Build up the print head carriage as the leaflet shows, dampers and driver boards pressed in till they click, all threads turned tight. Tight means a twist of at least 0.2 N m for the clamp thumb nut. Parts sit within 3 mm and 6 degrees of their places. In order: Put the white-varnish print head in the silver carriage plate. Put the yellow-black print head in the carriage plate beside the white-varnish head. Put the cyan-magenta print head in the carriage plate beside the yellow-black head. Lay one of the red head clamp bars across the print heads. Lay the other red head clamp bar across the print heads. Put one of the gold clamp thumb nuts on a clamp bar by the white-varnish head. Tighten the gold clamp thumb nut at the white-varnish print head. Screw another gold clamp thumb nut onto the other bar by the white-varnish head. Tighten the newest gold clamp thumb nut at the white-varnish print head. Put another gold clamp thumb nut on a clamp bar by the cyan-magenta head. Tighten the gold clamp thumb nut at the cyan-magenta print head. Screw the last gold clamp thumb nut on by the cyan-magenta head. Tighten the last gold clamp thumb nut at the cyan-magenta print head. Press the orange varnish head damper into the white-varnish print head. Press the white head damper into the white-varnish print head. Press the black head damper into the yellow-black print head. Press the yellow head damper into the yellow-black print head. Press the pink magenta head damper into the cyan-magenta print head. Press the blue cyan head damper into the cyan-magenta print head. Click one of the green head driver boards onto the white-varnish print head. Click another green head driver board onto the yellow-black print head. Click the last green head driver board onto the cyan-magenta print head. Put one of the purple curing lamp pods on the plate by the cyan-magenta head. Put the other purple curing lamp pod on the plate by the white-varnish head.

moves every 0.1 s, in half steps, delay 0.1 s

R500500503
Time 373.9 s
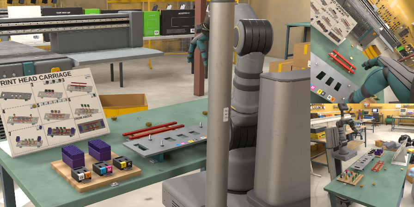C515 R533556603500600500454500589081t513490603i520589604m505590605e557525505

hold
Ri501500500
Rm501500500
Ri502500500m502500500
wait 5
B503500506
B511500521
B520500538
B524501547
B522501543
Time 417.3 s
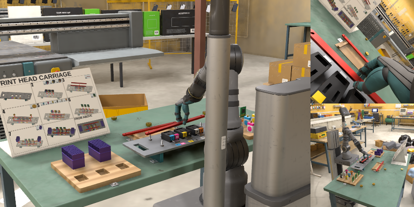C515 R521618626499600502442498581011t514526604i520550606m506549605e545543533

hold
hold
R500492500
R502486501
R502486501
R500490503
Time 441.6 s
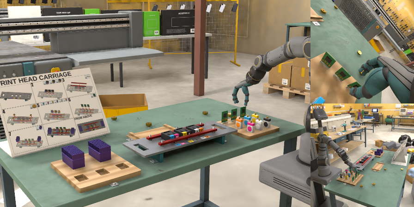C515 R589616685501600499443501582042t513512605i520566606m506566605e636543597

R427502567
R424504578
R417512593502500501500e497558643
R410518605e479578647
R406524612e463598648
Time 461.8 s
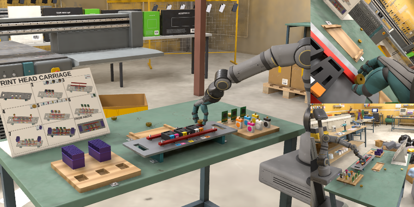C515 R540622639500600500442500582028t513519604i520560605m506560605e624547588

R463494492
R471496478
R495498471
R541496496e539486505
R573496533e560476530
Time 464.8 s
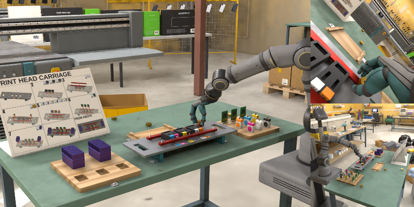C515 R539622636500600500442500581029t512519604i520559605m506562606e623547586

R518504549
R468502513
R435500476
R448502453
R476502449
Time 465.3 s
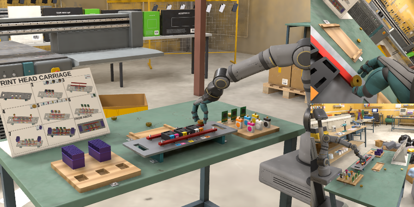C515 R539622640501600500442500582032t509515605i520559605m506560605e623547588

R507502480t503503500
R529500515t501501500
R527498528
hold
hold
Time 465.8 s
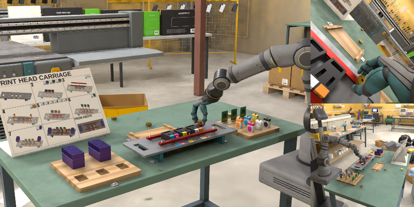C515 R540622638500600500442500582028t513519605i520559605m506560605e623547587

hold
hold
R502498504t500503500i500497500m500497500
Rt500505500i500495500m500495500
Rt500505500i500495500m500495500
R500500503t500505500i500495500m500497500
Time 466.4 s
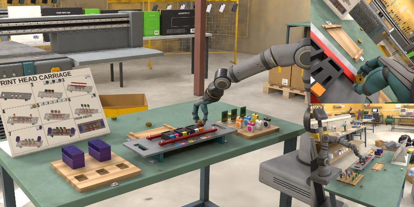C515 R540622639500600500442500582024t513521605i520557605m506557605e624547587

Rt500499500m500500499
R500500503500504500500t500508498i499496499m500495498
R500500503500518500500t501517494i498493497m499491496
R502500501500536500500m499491497
R500500503502552501500t501517495i499493498
R500500503502560501500t502517495m500491497
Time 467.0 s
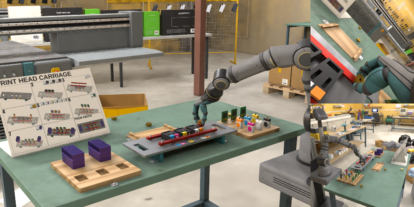C515 R540622639500600500446500584019t513523604i520553605m505555605e622548585

R502500504500562500500t503519494i499492498m500489496
R502500504500562500500t505522492i498491497m499488495
R503500502500562500500t506523492m499487495
R503500502500562500500
R503500502500564500500
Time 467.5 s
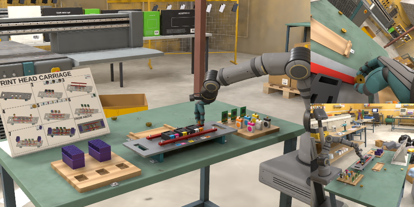C515 R540622639500600500486500599018t510524604i520552605m505556605e613554577

R503500502500564500500
R503500502500564500500
R503500502498564499500t509523492
R504500501498564499500
R504500501498560499500t512523491
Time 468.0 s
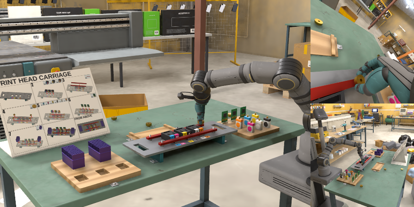C515 R540622639500600500528500596018t508524604i520552605m506556606e603563575

R504500501500544500500
hold
Rt514523492m499486494
R506500502498506499500
hold
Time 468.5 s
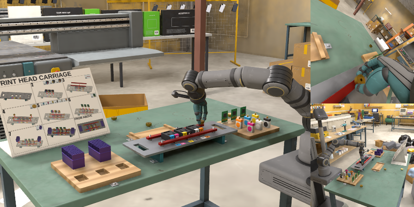C515 R540622639500600501552500585017t507524604i521552605m506557606e597568577

hold
Rt515524491i497491497
Rt512518494i498493497m499490496
R498500503500500500500t503507499i500496499m500498500
Rt498500500i501499500m500502501
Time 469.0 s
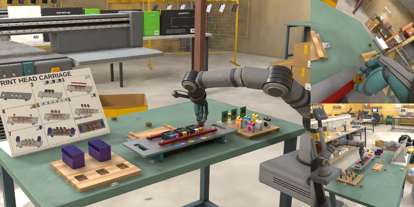C515 R541622639500600500554500584018t510523604i520554605m506554605e597568577

R496500505t498499500i500500499m500503501
R498498503t499499500i500501500m500503500
R499486502t500498500i500502500m500503500
R503472502500498500500t502495499i500506500m500506499
R522460507500494500500t504489499i499511500m500510499
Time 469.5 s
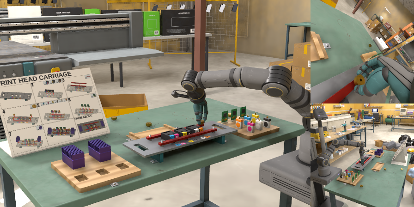C515 R540622640501600500554499584023t507521604i521555605m506558606e596568578

R546454512500488500500t504492500m500507500
R581460519500480500500e575440477
R608470524500472500500t502499501e604426476
R628484529500466500500i500501500e628420484
R637494534500460500500e641422499
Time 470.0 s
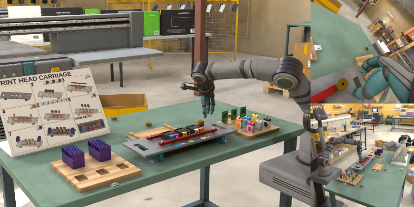C515 R547615641500600501547499588042t511512604i520565605m506567605e606560575

R639506545498456499500e638436507
R634512559498452496500
R619514578498452496500
R602512597500450497500
R576508615498450499500e525484539
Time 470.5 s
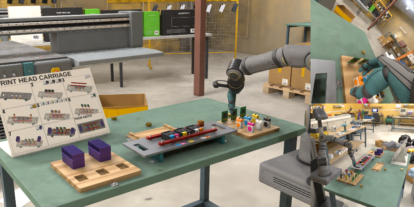C515 R575613651500600500517500598042t512512605i520566605m506567605e631548575

R555506629500450500500e505482564
R532504640502452501500e502478597
R516502645503452500500
R502502650503452500500
R494502651502452501500
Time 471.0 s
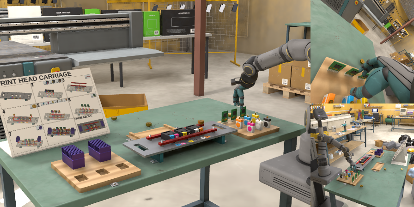C515 R586615675500600499484501599042t512512605i520566605m506567605e635544589

R489510650500452503500
R490524646502456504500
R492550630503462502500
R494572608503466502500
R495580574502474501500
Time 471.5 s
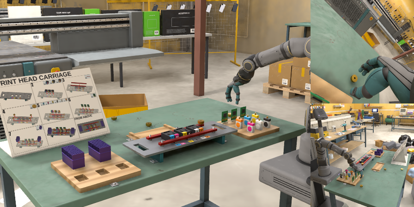C515 R584618703500600499454501589042t512512605i520566605m506567605e647548624

R497574543502480501500
R499554522
R498534509
R498518503
hold
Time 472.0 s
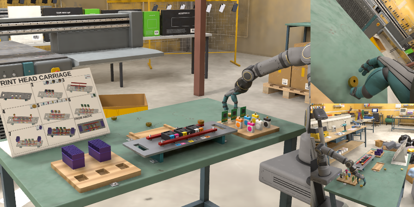C515 R584632713500600500442500582042t512512605i520566605m506567605e650557638

hold
R502500501
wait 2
R501508498t501505500i500495500m500495500
R501518498
R501524498t500505500m500494500
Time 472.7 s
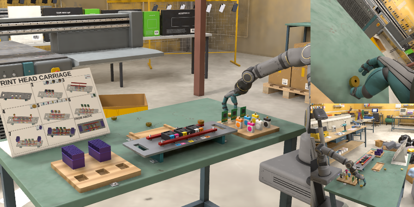C515 R584633713500600500442500582040t512513605i520565605m506566606e650557638

R500524500t500505500i500496500m500494500
Rt500505500i500496501m500494500
R500510500t500505500i500496501m500494500
Rt500505500i500495500m500494500
Rt500505500i500493500m500497500
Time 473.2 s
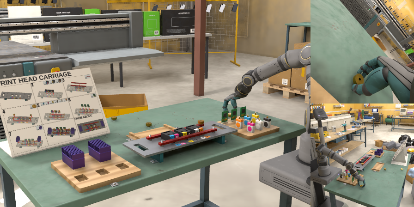C515 R584637713500600500442500582025t513520605i520558606m506556606e649558639

Rt500500499i500493499m500500499
Rt500504499i499498499m500497499
Rt501510497i499496498m500494498
R500498500t501514497m500493498
R500492500i499495499
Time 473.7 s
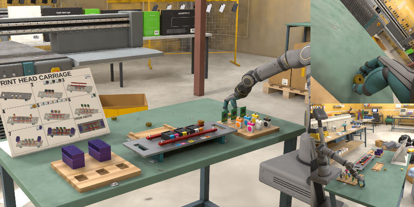C515 R584637712500600500442500582021t512521605i520554605m506554605e649558639

R500482500t501512497e513502500
R501460498m499494498e518496493
R500436493i499494498e518488483
R498410476e515472461
R498396453t501512497e511460438
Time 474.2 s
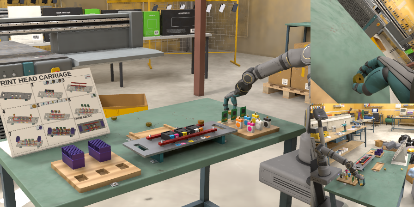C515 R584634712500600500442500582020t513522604i520555606m505554606e651557638

R496402422i499493498e505448414
R494420398t501514497m500494498e498444393
R493448390t501515496i499492498e490448387
R492474391e483458390
R494492395496500499500m500493497e494472408
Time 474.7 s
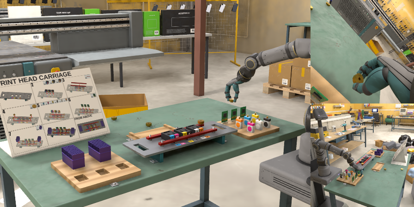C515 R583615700499600501442499582019t513523604i520555605m505553605e652548622

R492502391e520486430
R490502384e544496448
R484498375
R479494366
R468494363
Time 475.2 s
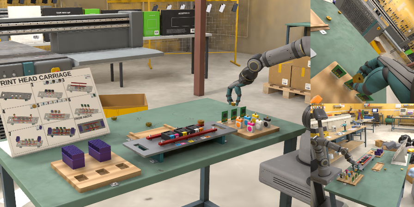C515 R581614676500600499442500582018t512523604i521555605m505553605e656544608

R460494364
R446494369
R435494373
R423496379500500500500
R416498386
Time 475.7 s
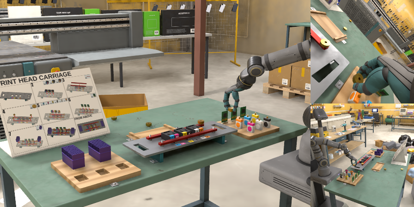C515 R572612650500600500442500582018t512523604i521555605m505553605e660545602

R414502392
R413508399
R427520417
R444530438
R466532462
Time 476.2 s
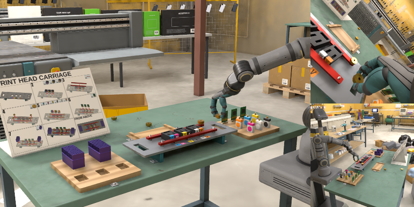C515 R557613630500600500443500582018t512523604i521555605m505553605e648543600

R484526481
R495516494
hold
hold
hold
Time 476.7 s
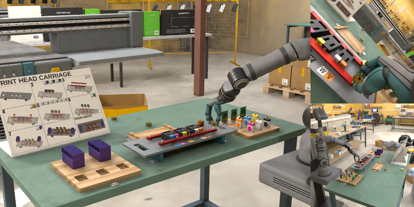C515 R552618624500600500442500582018t512523604i521555605m505553605e642543599

Rt503515495i498491497
hold
hold
R500502503499500502500
R502504504499498504500
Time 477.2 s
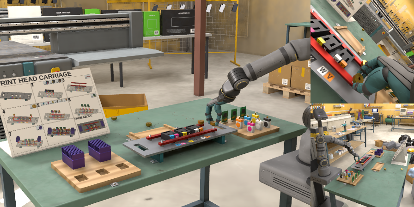C515 R552618624500600500442500582018t513523604i520555605m505553605e642543599

R502508504
R502510504
R502512504t501515496m500494498
R500512503
R500510503
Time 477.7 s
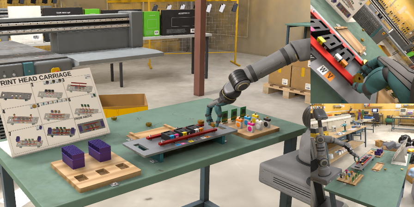C515 R552620624498600500442499581018t514523604i520555605m505553605e642543599

R502498501
hold
hold
hold
hold
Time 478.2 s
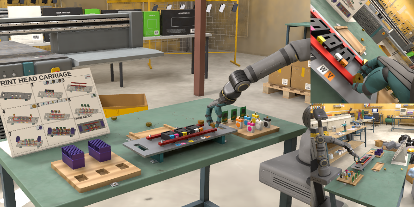C515 R552620624498600500442499581018t513523604i520554605m506553605e643543599

hold
hold
R500498503t500515496
R500496503
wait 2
R500500503
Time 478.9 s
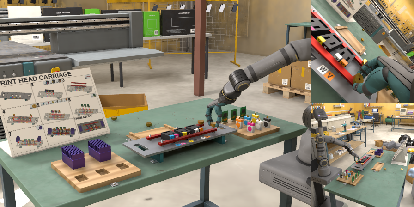C515 R552620624498600500442499581018t512523604i520554605m506553605e643543599

R500504503
R500508503
R500510503
R500508503
hold
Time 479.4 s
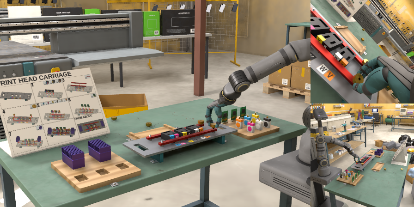C515 R552621624498600500442499581018t512523604i520554605m506553605e642543599

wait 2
Rt501509498i499496499m500497499
Rt500501500i500499500m500499500
Rt500499500i500501500m500501500
R497500500498502499500t500499500i500502500m500502500
R478500496500502497500t500498500i500502500m500502500
R460500487501502496500t500498500i500503500m500503500
R467500475t500497500m500503500
R493500467
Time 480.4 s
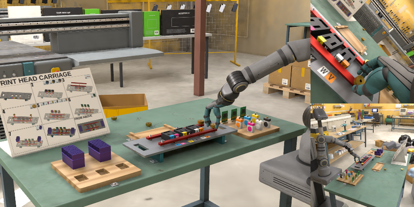C515 R549621624499600500442500582026t512518605i520557605m506556606e639543598

R541500496t501500500i500501500m500503500
R573500530
R557500553
R520500550t500501500m499496499
R468500516
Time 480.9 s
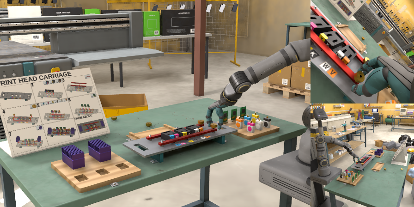C515 R554621624499600500442500582032t513518605i521563606m506562606e644543599

R434500478
R448502453
R480500450
R534500488t502503500
R571500529
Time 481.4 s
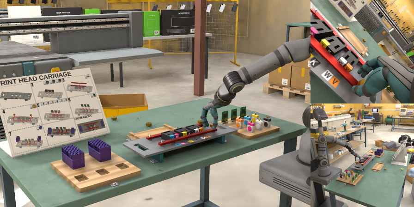C515 R548621622500600500443500582030t511517605i520559605m505560605e637543598

R557498553
R520500550m499495499
R468500513
R434500478m500499500
R448500453
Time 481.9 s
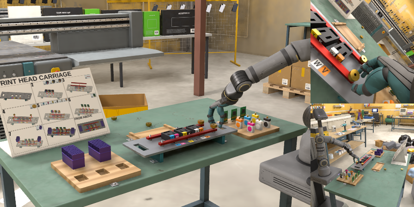C515 R554621627500600500443500582028t513519605i520560605m505559605e642543599

R479500452t502503499
R534500488
R571500529
R556500552
R520500550
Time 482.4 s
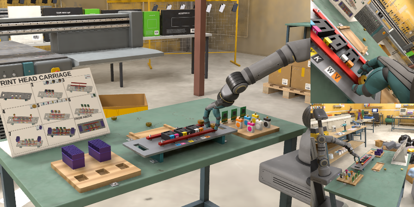C515 R551621622500600500442500582030t513519604i520559605m506563606e641543598

R469500514
R435500476
R448500453
R479500452t502503500
R534500488
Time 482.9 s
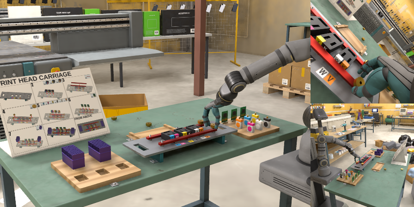C515 R548622623500600500443500582030t512517604i520559605m505559606e637543598

R571500529
R556500552
R520500550
R468500513
R434500478
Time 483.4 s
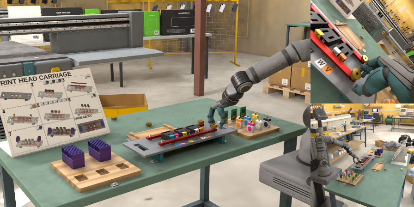C515 R555622626500600500442500582028t513519604i521561606m505560606e644543599

R448500453
R479500452
R534500488
R573500525e569496515
R571500539
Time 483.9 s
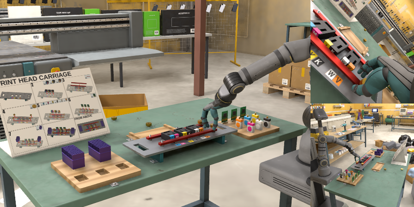C515 R549622620500600500443500582028t513519604i520559605m505559606e638543598

R548500529498500499500
R525502514i498495499
Ri498494499
hold
hold
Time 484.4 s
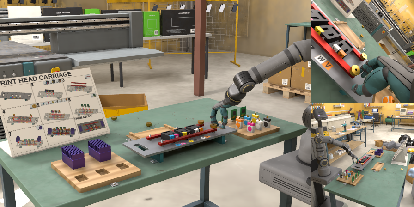C515 R557622625500600500442500582028t513519604i520560605m505559606e646543600

R486498515i501500500
R470498523i501501500
R442500504
R428500473
R445500451
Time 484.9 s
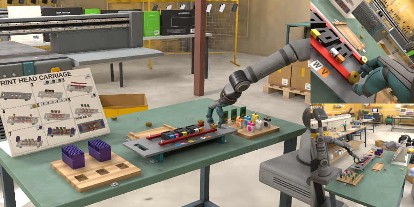C515 R554622627500600500443501582027t513519604i520559605m505559606e642543599

R479500449
R534500488
R571500529
R557500553
R520500550
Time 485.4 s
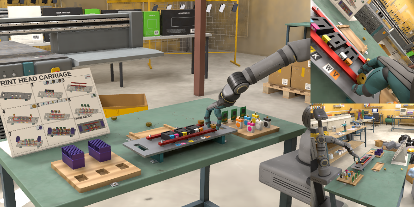C515 R553622623500600500442500582030t513519604i521561605m506563606e641543599

R469500514
R434500478
R446500452
R479500452
R534500488
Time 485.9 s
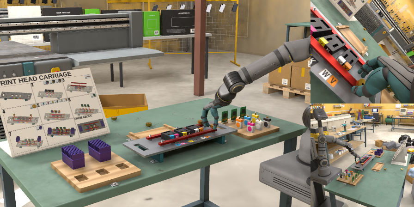C515 R548622623501600500442501582031t511516605i520560605m505559606e637543598

R571500529
R557500551
R518500549
R469500514
R434500478
